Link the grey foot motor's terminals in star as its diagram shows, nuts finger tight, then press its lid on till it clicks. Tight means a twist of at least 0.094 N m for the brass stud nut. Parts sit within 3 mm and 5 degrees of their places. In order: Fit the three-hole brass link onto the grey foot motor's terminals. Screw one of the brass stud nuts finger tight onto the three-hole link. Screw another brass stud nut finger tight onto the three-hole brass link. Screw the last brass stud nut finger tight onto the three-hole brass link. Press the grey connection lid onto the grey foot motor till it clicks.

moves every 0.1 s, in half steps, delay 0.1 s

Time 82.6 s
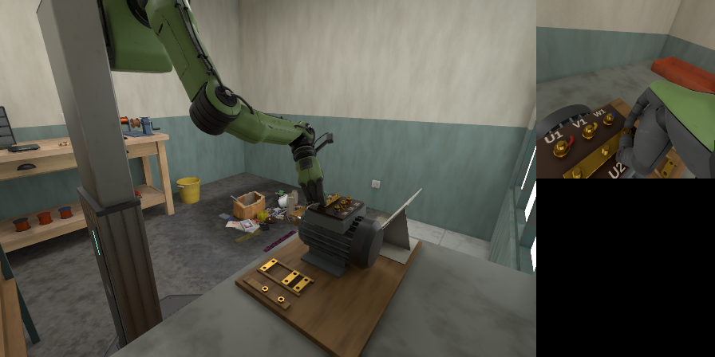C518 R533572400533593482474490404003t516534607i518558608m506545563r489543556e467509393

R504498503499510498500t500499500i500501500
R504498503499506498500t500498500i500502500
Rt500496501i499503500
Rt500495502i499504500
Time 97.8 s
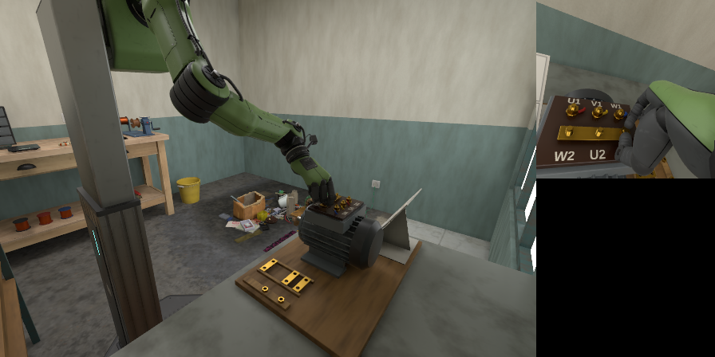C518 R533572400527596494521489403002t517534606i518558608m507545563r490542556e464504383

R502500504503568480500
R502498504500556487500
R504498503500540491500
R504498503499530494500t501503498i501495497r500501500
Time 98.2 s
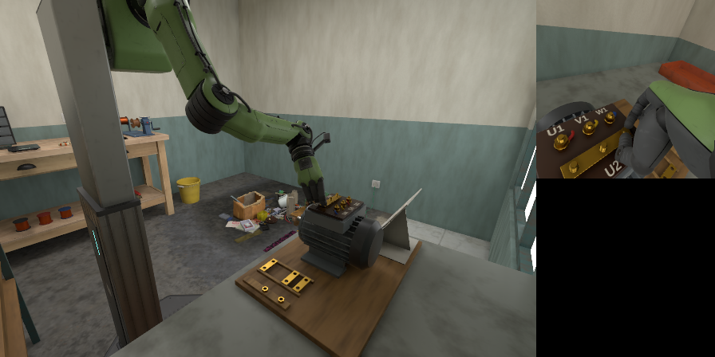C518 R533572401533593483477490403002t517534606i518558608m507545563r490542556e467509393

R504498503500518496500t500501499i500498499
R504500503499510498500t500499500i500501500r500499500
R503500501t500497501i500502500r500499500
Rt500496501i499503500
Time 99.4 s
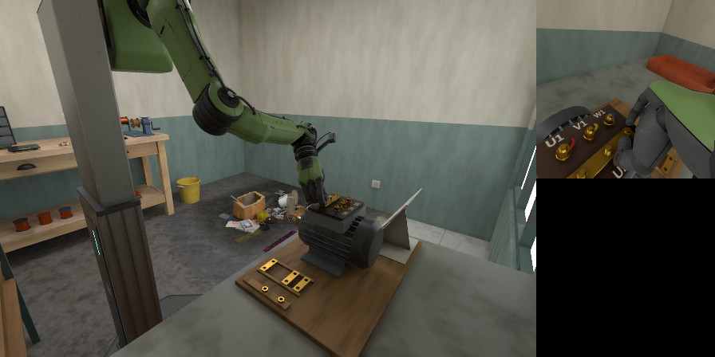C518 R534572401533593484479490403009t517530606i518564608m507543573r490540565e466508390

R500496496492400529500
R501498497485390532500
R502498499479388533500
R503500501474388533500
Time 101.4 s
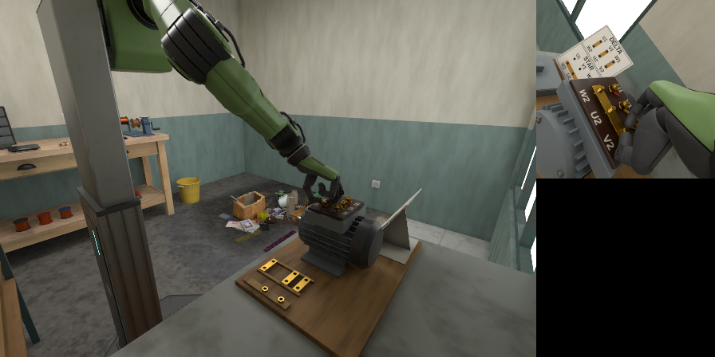C518 R533572400507599487594489466001t518535605i518559608m507543565r490541558e465487368

R499500503523588479500
R499500503521588476500m500501499r500501499
R499500503519588475500
R499500503516588474500
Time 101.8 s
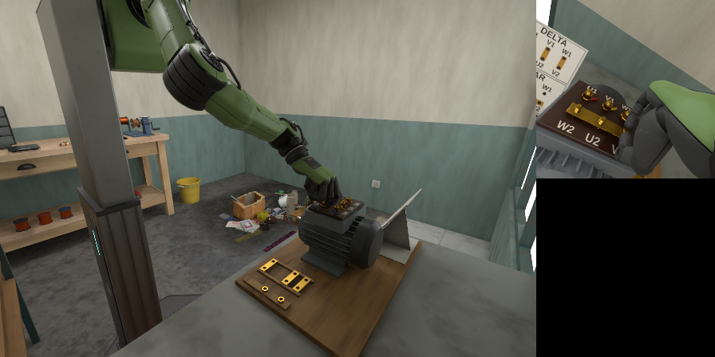C518 R533572400517598496556487418002t518534605i518558608m507544563r490542556e463498376

R500500504513586473500i501493496m500501499r499501499
R502500504510582475500
R503498505504574478500
R503498505501564484500
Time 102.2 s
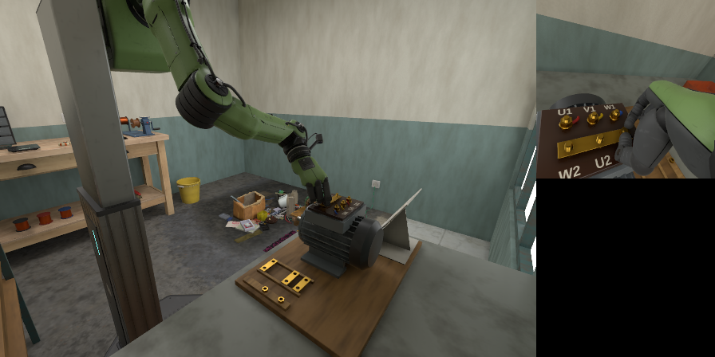C518 R533572400530595492507489401002t517534606i518558608m507545563r489543555e464505385

R503498505500548487500
R504500503498534492500
R504498503499522494500t501502499i501496498
R504498503498514496500t499500500i500500501
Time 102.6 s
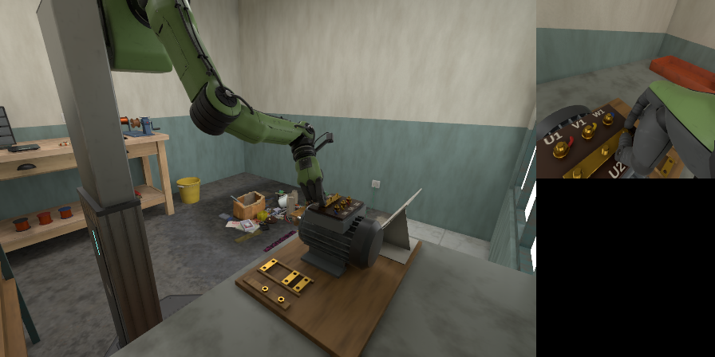C518 R533572401533592481472490404003t517534606i518558608m507545562r489543555e467509394

R503500501500498500500t500498500i500502500
R502500499501476506500t500497500i499503499
R499500498502446513500t500495500i499504499
R498498496499420521500t500497500i499504500m500499502r500499502
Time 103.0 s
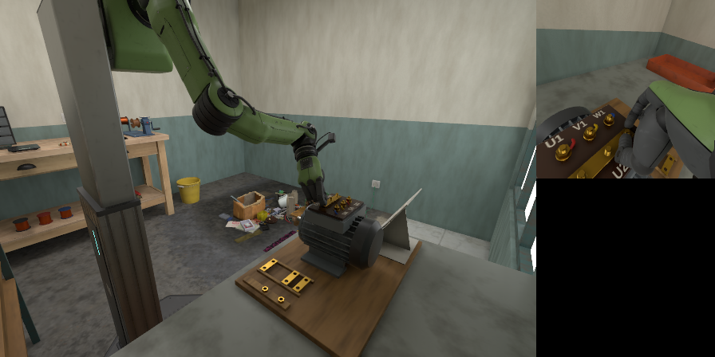C518 R534572401533593483479490403006t517532606i518561608m507545562r489543555e466508390

R498496496492400529500m500498507r500499505
R501496497486392534500m500498507r500499506
R503498501479388533500m500499507r501499505
R503500501474388533500t501500501m499500505r501499505
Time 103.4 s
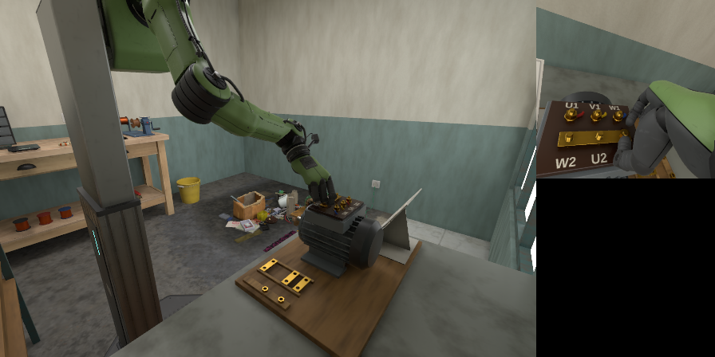C518 R533571400520598496549487414009t517529606i518564608m507543569r489541561e463496374

R503500501471390531500t501504501i501495500m499501504r500499505
R501500502471394526500t500505500
R501502502474406520500i501495500r500500501
R501502502479422515500t500503500i500495500
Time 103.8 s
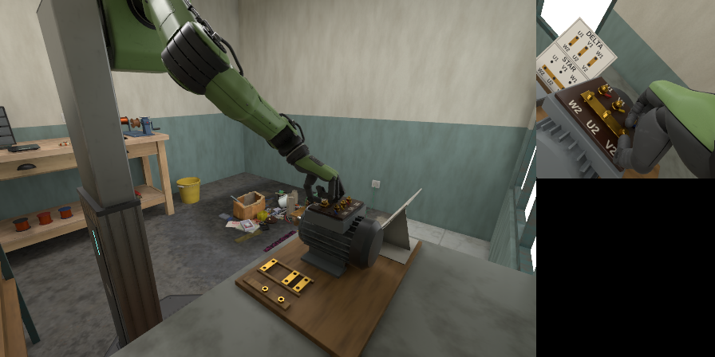C518 R533571400506599485596490475004t517533606i518560608m506544574r490540566e467482366

R501502502483442511500i499500500
R500502500488458508500t500499499i500498498
R500502500493474504500t500500498i501496497m500500498r500500498
R500502500498490501500m500500497r500500497
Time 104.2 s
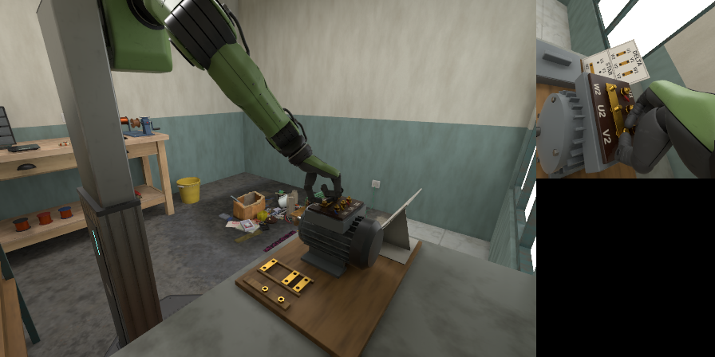C518 R534571400507597476599497515003t517534606i518559608m506544574r490540566e470476364

R500500500502506499500t501502499i501495498m500500497r500500497
R497500499505518497500t501503499i501494498m500500497r500500497
R498500501509532495500t501504499m500500497r500500497
R498500501513546491500i501493497m500500497r500500497
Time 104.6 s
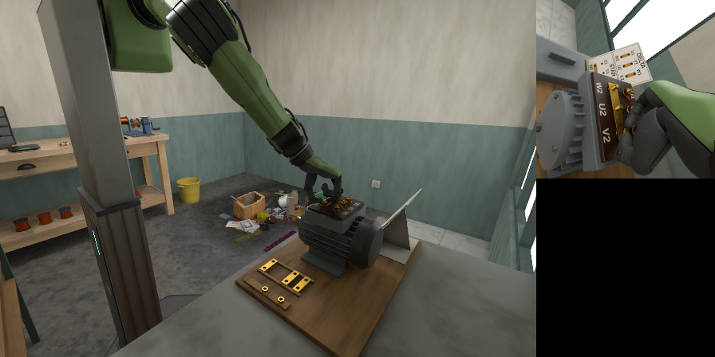C518 R534571400506597477599496510002t518535605i518559608m506544570r490541562e469478365

R498502501519562488500t500504499m500500497r500501497
R498502501521574485500m500500497r500501497
R496502502523582484500m500500497
R496502502524586481500m500500497r500501498
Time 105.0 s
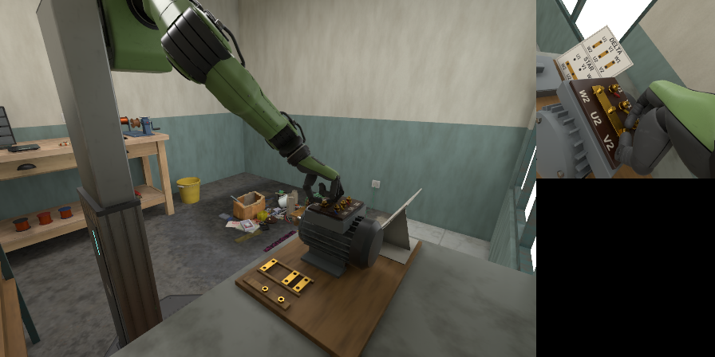C518 R533571400507599487594489467002t518535605i518559608m506544566r490541558e465487368

R498502501525588478500
R499500503523588475500m500501498r500501499
R499500503519588475500
R499500503516588474500
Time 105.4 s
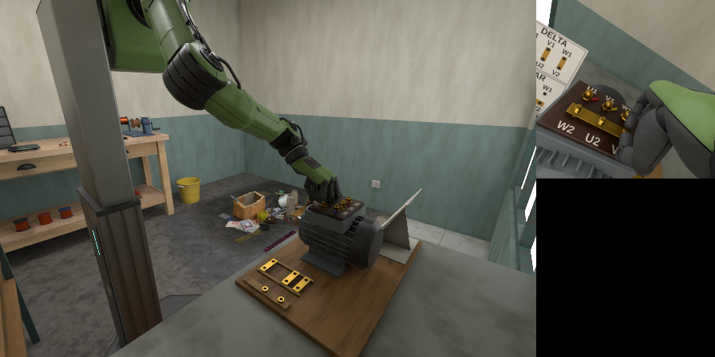C518 R533572400516599496562487423002t517535605i518558608m506544563r490542556e463495373

R500500504513586473500
R502500504510584475500
R503500505504574478500
R503500505501564484500
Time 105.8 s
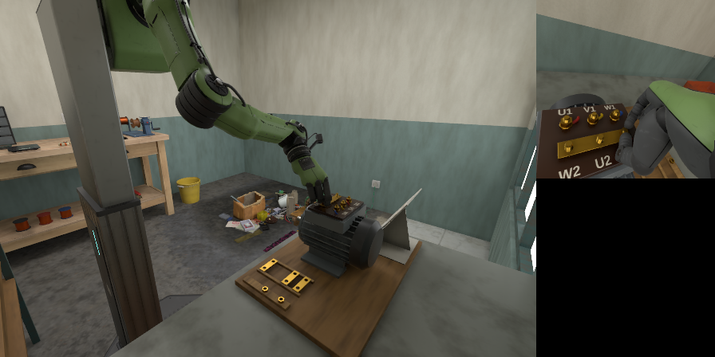C518 R533572400531595490500490401002t517534606i518558608m506545562r490543556e465507388

R503500505500548487500
R504500503498534492500
R504498503499522494500t501502499i501497499
R504500503498514496500t500501500i500499500
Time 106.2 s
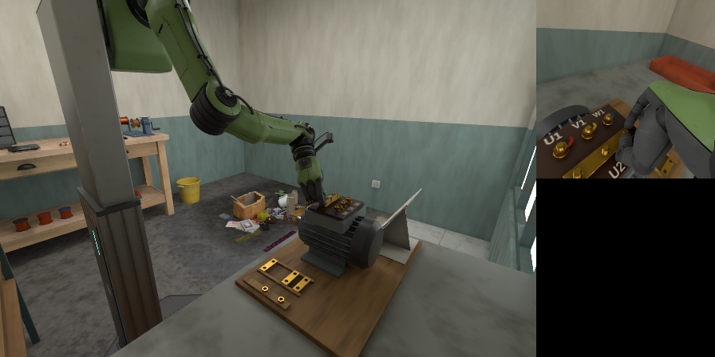C518 R533571400533592480471490405002t517534606i518558608m506545562r490543556e468509394

Rt500498500i500501500
R501500502500504500500t500496501i499503499
Rt500495501i499504500
Rt500498500i499505500m500499502r500499501
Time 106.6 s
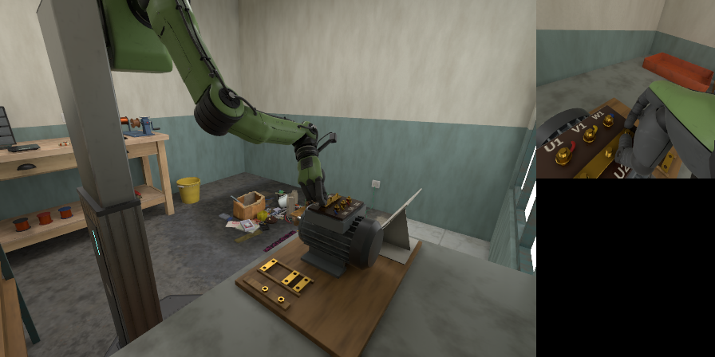C518 R534571401533592479466490406006t517531606i518560608m506545562r490543556e469510396

Rm500499506r500499505
Rt501500500r500498506
R500500500500496500500m500500506r500498506
R500500500502482504500m500500506r500499505
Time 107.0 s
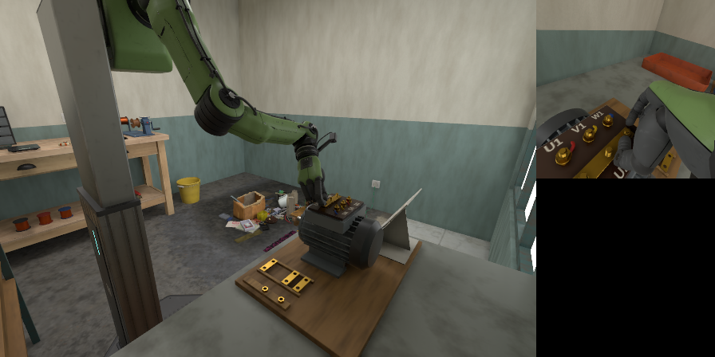C518 R534571401533592478466490406009t517530606i518564608m506544568r490541562e468510395

R499500498503460510500
R500498496500432518500
R500496496496408527500m500500501r500500501
R500496496489394532500m500500501
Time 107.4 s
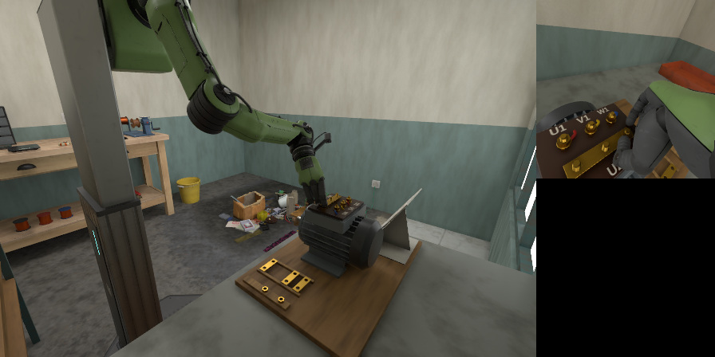C518 R534571401530595490501489401009t517530607i517565608m506544573r490540566e464504384

R501498497483390533500
R502500499476388532500
R503500501473388531500t500504500i501496500
R503500501472392528500t500505500i501495500
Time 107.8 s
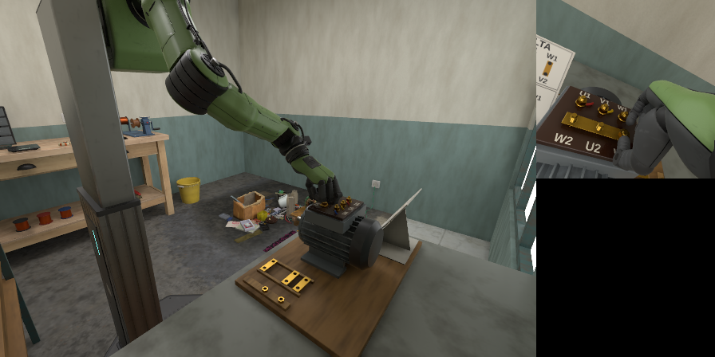C518 R533571400512599493573486433009t518530607i517565608m506543574r490540566e464490370

R501500502472400523500i501495500
R501502502476414519500t500501500i500495500
R501504502480430514500t500497500i500495500
R501502502487450509500t500498499i500499499
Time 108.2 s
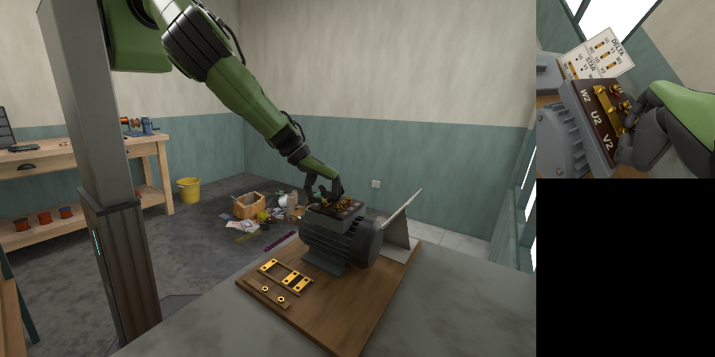C518 R533571400506598480600493496003t518534607i518559608m506544574r490540566e469479365

R500502500489466505500t500502498i501496498m500500499r500500499
Rm500500498r500500498
R497500499500500500500t501503499i501495498m500500498
R498500501504512498500t501503499i501495498m500500498r500501498
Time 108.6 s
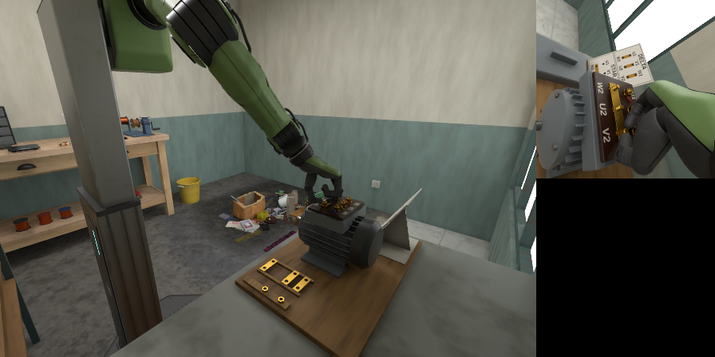C518 R534571400507597475599497517002t518534605i519558608m506544572r490540565e470476364

R498500501507522496500t501504499i501494497m500500498r500501498
R498500501512538494500i501493497m500500498
R498502501515554490500t500505498i501492496r500500498
R498502501520570487500m500500499
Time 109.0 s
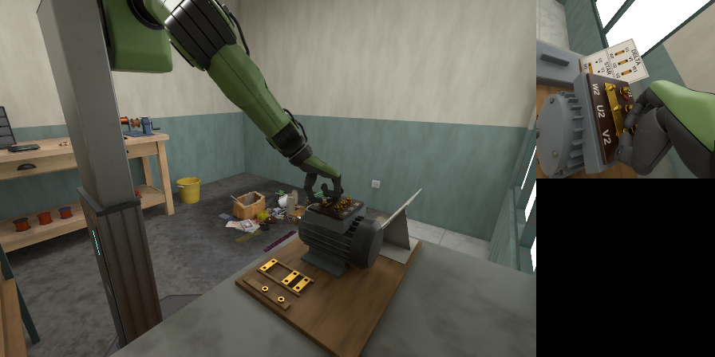C518 R534571400506598480600494498002t518534605i519558608m506544570r490541562e468480365

R496502502523578484500i501491495m500500499
R498502501524584481500t501506498i502490495m500500499r500500499
R498502501523586479500t501507497m500500499
R499502503524588477500
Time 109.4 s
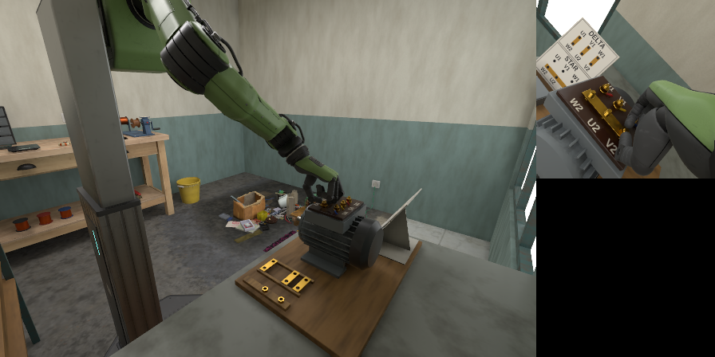C518 R533572400509599491583488446001t518535605i518558608m506544569r490541561e464491370

R499500503521588476500t500508497i502489494m500500499
R499500503519588475500
R500500504516588474500t501509496i502488493m500500499r500501499
R502500504511586474500t502510495m500500499
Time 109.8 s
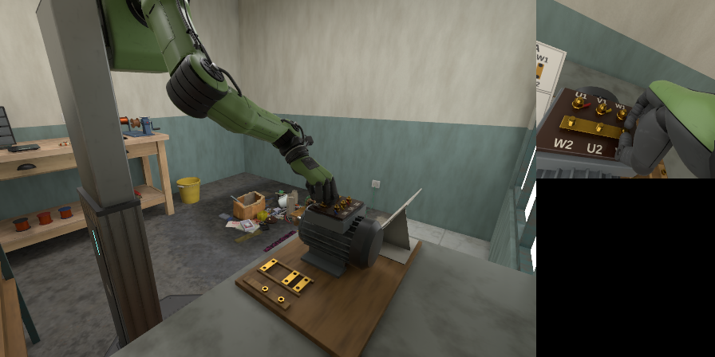C518 R533572400523597496536488408001t517534606i518558608m506544568r490541560e463502380

R503500505508580476500t502511494i503487492m500500499r500501499
R503500505503568480500
R505500504501556484500t502512493i503486491m500501499r500500499
R505498504499542489500
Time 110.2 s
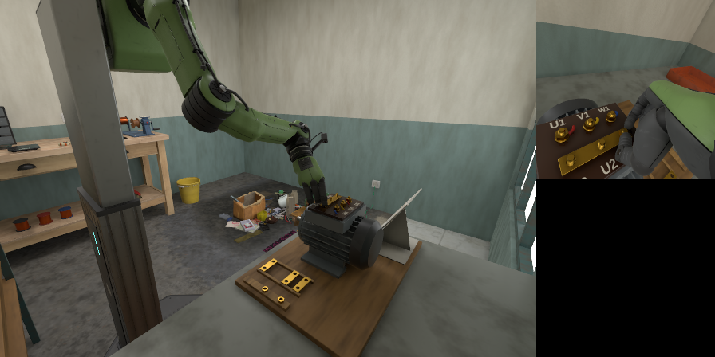C518 R533572401532594487489490401001t517534606i518558608m506544567r490542559e465507389

R505498502499528494500t501510495i502489494m500500499
R505498502498516496500t500504498i500496498m500499500
Rt500499500i500501500m500499501r500500501
R504498500501488502500t501497501i500502500
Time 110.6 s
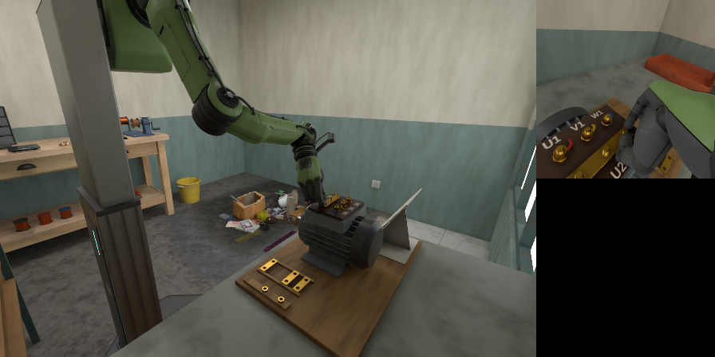C518 R533571401534592479468490406002t516534606i518558608m506544566r490542559e468510395

R501498497502464508500t501496500i500503500
R495496494500436518500t500494500i499507500m500500501r500500501
R491492491494418523500t500496500m500500504r500499503
R489490492490412525500m500500505r500499504
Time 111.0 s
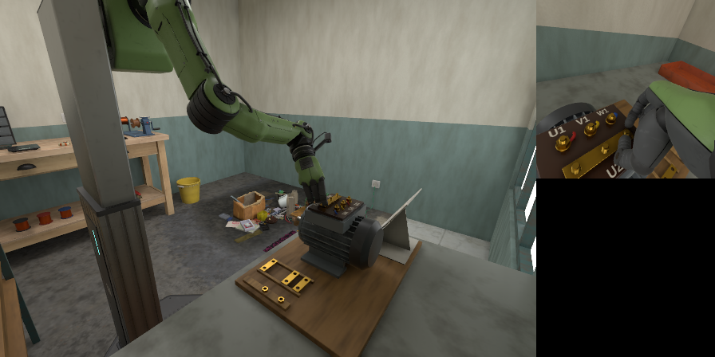C518 R533571400531595489500489401010t517529606i518564608m506543567r490542560e464504384

R490492494488416524500m500500505r500499504
R495496498488432520500r500499503
R497498499489454514500m500500502
R498498501495476507500r500500501
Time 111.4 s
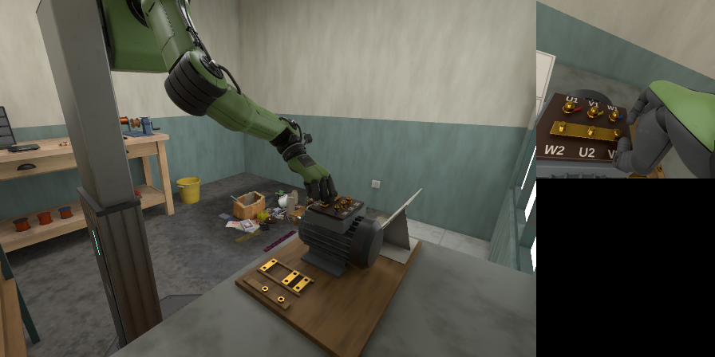C518 R531570399519598495553485416012t517528606i517566608m506543573r490540565e463494373

R498500501r500500501
hold
hold
R504500503499494503500t500501500i500498499
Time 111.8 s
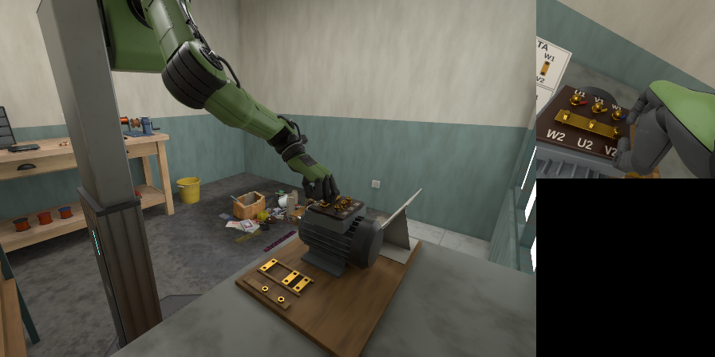C518 R531570399518598495558485420012t517528606i517566608m506543574r490540566e463493372

R506502504497486504500t501504499i501495498m500500499r500500498
R512504505495478507500t500502500i500498499m500500501r500500499
R513506507494472510500t501504499i501496499m500500499r500500499
R508506507494468510500t500499501i500501501m500500501r500500501
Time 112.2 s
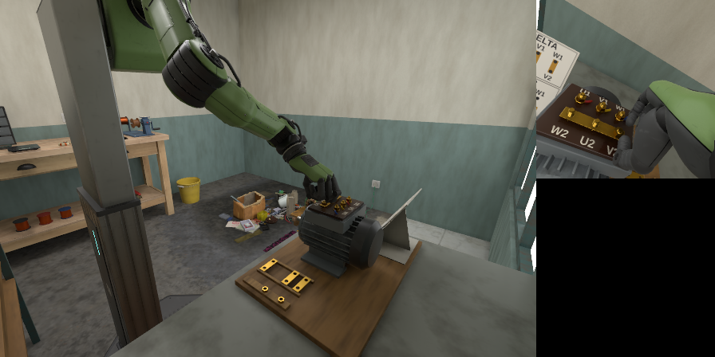C518 R532570399515599494566485426008t518530606i518563607m506543573r490540565e463493372

R504506503494468510500t500502501i500497501
R500506500493472508500t500503501i500496501
R500504500494480505500t500504500
R500504500497490504500t500504500i501495500
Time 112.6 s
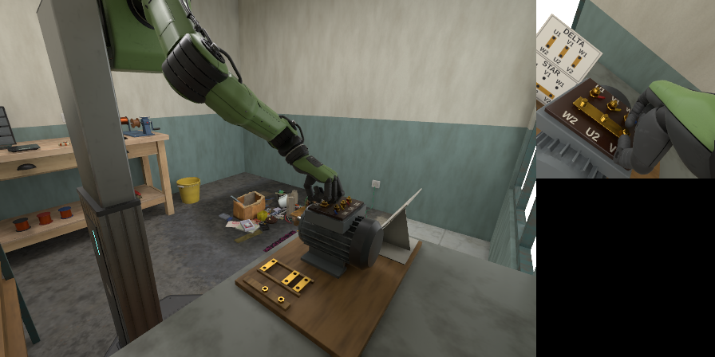C518 R533572400510599492582487444003t518533607i518559608m506543574r490540566e464490370

Ri500499500
Rt500502498i500496498
Rm500501498r500500499
R500502500502502499500t500502498i501495498r500500498
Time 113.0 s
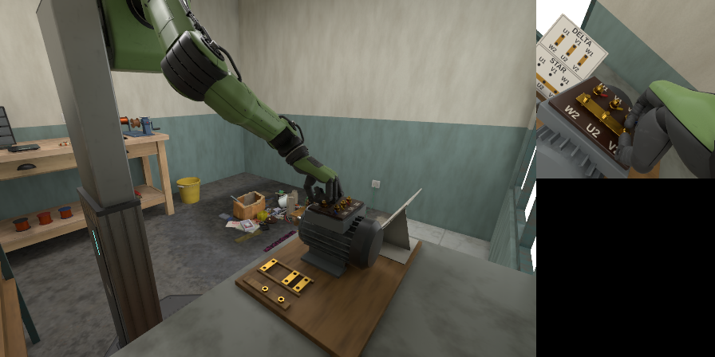C518 R533572400509599491584488447001t518534607i518558608m506543574r490540566e464490370

Rm500500498
Rt501504498i501495498m500500498r500500498
hold
R499500503500502500500t501505498i501494498m500500498r500501498
R499500503500504500500i501493497
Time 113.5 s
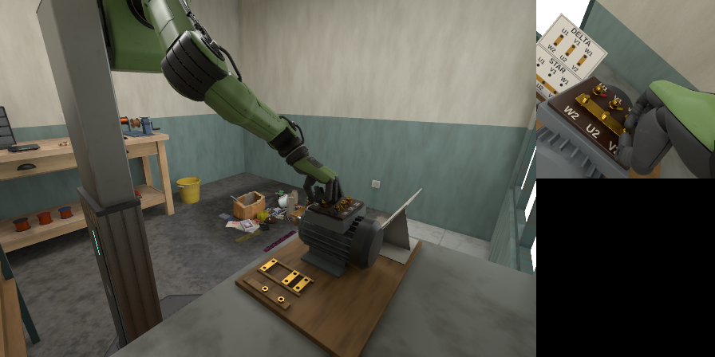C518 R533572400509599492583488446002t518534606i519558608m507544571r490540563e464490370

R499500503502508499500t501506497
R499500503504510498500t501507497i501492496m500500499r500500499
R499500503504514495500
R499500503506518495500t501508496i502491495m500500499
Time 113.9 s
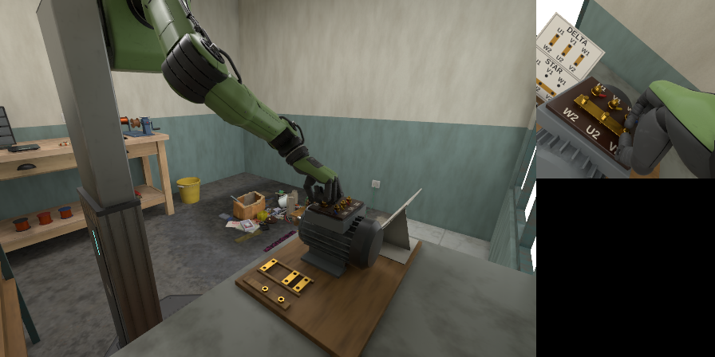C518 R533572400510599492581487442002t517534606i518558608m507544570r490541561e464491370

R499500503506522495500
R499500503506524495500t502509496i502490495m500500499r500500499
R499500503505524493500
R499500503505524493500t502510495i502488494m500500498
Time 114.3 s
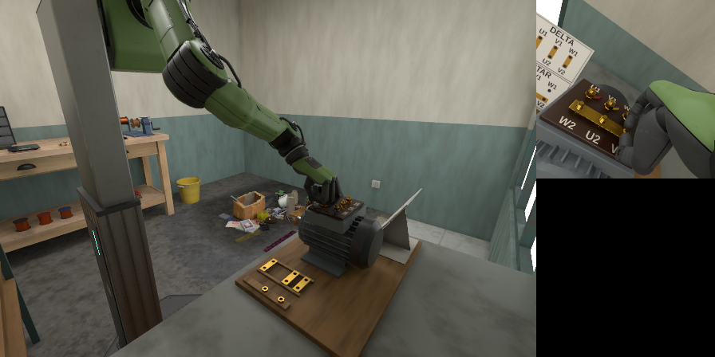C518 R533572400513599495570487429001t517535606i519558608m507544568r490541560e463494373

R499500503505524493500
R499500503505524493500t502511494i502487493r500501499
R499500503507526492500
R500500504507528492500t503512493i502486492
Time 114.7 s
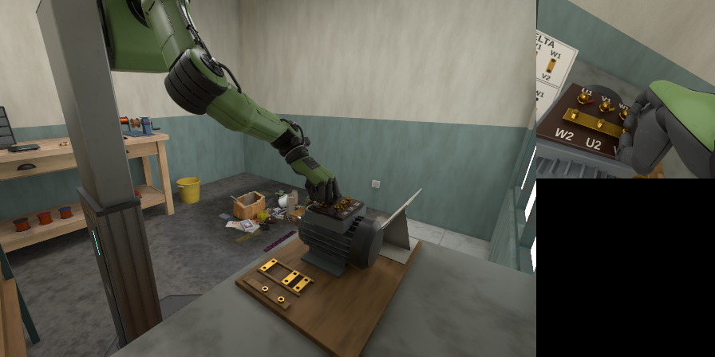C518 R533572400517598496557487419001t517535606i520558608m507544567r490542559e463497375

R502500504506532490500
R502500504506534490500t503514492i503485491m500501499r500500499
R502500504505536488500
R502500504505534488500t502511494i502488493
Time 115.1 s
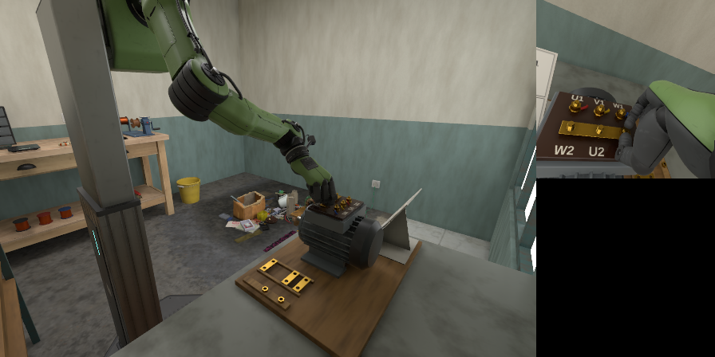C518 R533572400522597496537488408002t517534606i518558608m507544566r490542559e463501379

R502500504505522493500t501504498i501496498m500499500
R501500502501508497500t500499500i500501500m500499501r500500501
R501498502500498500500t501497500i500502500
R500496500497490504500t500496501i499503500
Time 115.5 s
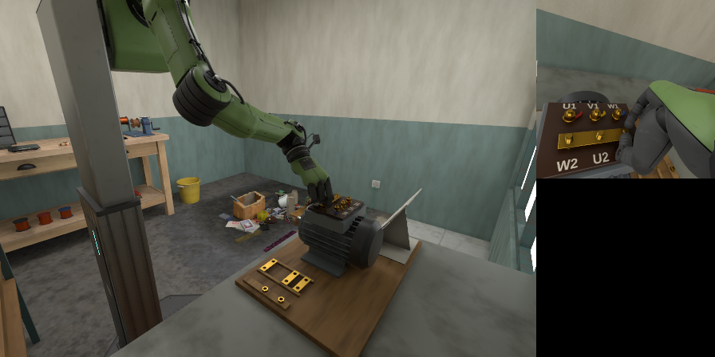C518 R533572401526597495525488404002t517534606i518559608m507544566r490542559e463502381

R496494497496480506500t500495501i499504500
R492492493493470508500t500496500i499506500m500500503r500499503
R491490491492464511500m500500505r500499505
R492492493492462511500m500500506r500499505
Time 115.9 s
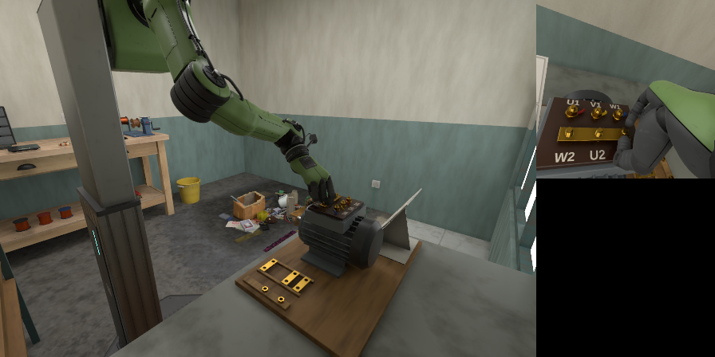C518 R532571400522597495540486409010t517529606i517565608m507543568r490541561e463498376

R496494496493468508500
R496496497495478507500r500499502
R497500499497490504500m500500501
Rr500500501
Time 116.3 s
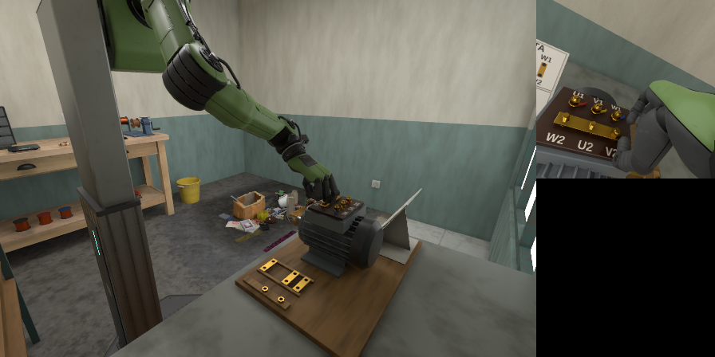C518 R531569399518598494558485420012t517528606i517566608m507543573r490540565e463494372

hold
hold
R504500503497488504500t500502500i500498499
R507502505495474507500t500504499i501495498m500500499r500500498
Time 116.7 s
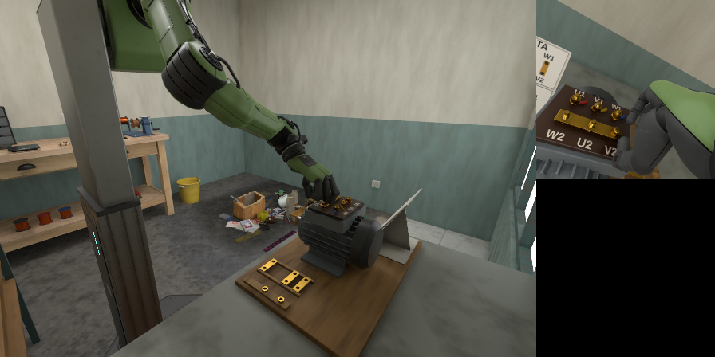C518 R531570399517598495559485420012t517528606i517566608m507543574r490540566e463494372

R513502507490458512500t500502499i500498499m499500500r500500499
R513504509488446515500t500504499i500496499m500500498r500500498
R510506506484440517500t500499501i500501501m500500501r500500501
R504506503483440515500t500501501i500498501
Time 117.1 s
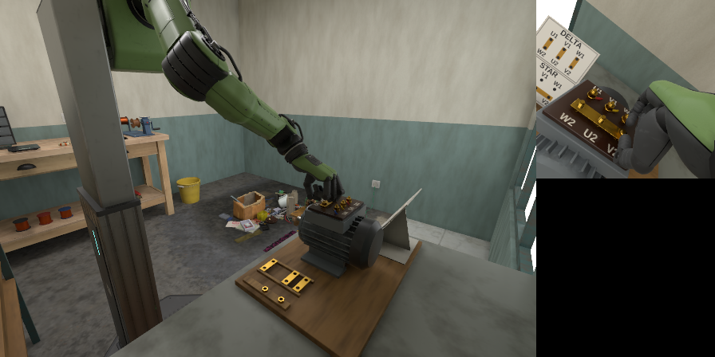C518 R533571400509599490585487449005t517532606i518562607m506543573r490540565e465488369

R502506499486450512500t500503501i500496501
R500506500491462509500
R500504500496480505500t500504500i501495500
Rt500498500i501495500
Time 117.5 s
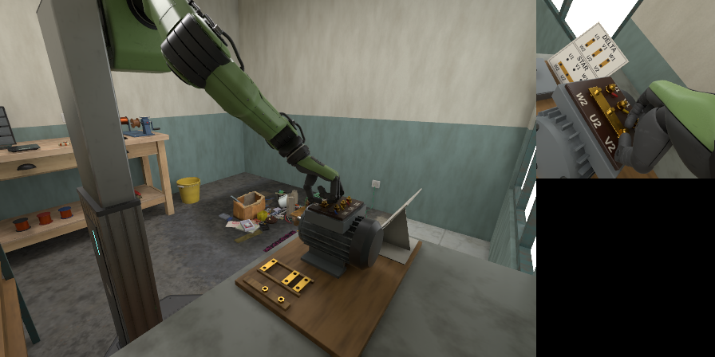C518 R533572400506599485596490475001t517535607i518559608m506543574r490540566e466484367

Rt501502498i501496498
Rm500500499r500500499
Rm500500498r500500498
R498500501500502500500t500503499m500500497r500500497
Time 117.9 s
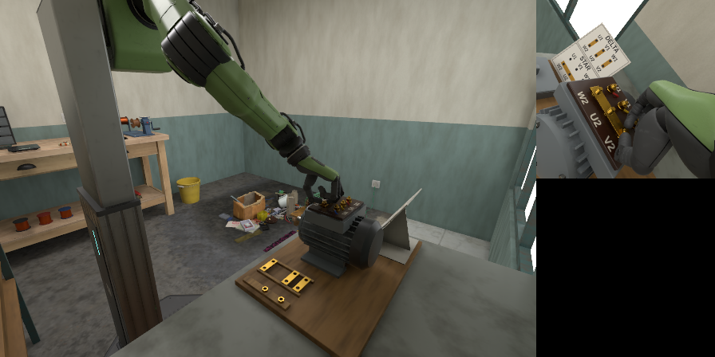C518 R533572400506599485596490476001t518534606i519558608m506543573r490540565e466484366

Ri500496498
R498500501500502500500t500504498i501495497m500500498
R498500501502502499500t500506498i501493497r500501499
R498500501502504499500m500500498r500501499
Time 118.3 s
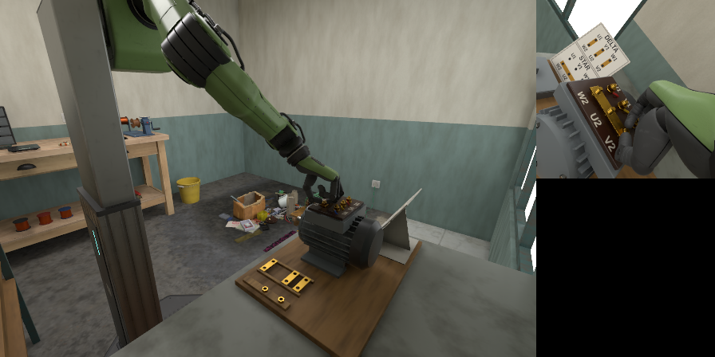C518 R533572400506599485596490474001t518535606i519558608m507543570r490541562e466484367

R498500501502506499500t501507497i502491496r500501499
R500500500504510498500r500500499
R500500500505516497500t501508497i501490495r500500499
R499502503504518495500t501508496i501490494m500501499r500500499
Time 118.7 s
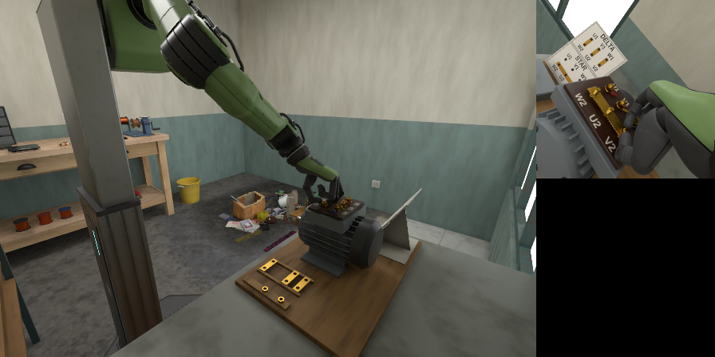C518 R533572400507599487595490469001t518535606i519558608m507543569r490541561e466485367

R498502501504522495500
R498502501506524495500t502509495i502488493m500500499r500500499
R498502501508524494500
R498500501506524495500t503511495i503487493m500500499r500500499
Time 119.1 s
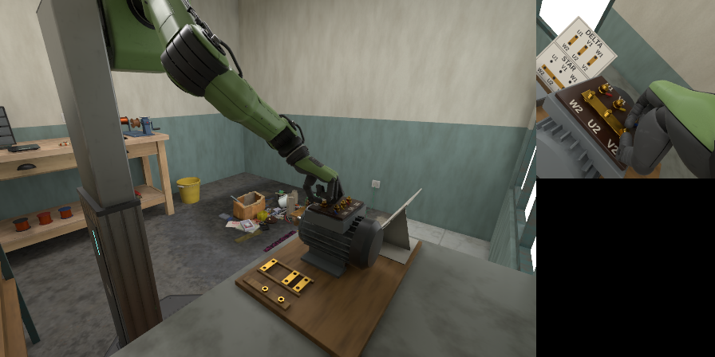C518 R533572400508599490587488453001t517535606i518559608m507544568r490541560e465488369

R498500501506524495500
R499502503508524494500i502486492m500500499r500501499
R502502504508526494500t502512494m500500499
R501502502507528492500t503513493i499485491m500500499r500500499
